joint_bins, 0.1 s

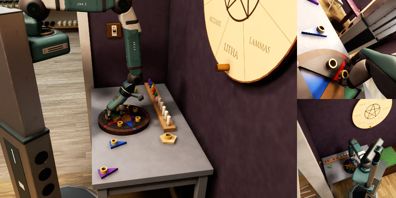R joints 34 83 94 40 165, 297 -168 42, 8 13 -99, -92 38 -3, 18, tips 15 22 124, 16 67 125, 7 44 67. Torso joints 895. Base. Camera -519 -1061 782, 68 57 -46, 64 -77 1

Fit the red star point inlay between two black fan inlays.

128 125 131 128 128 48 128 128 128 128 128 128 128 128 128 128 128 128 128
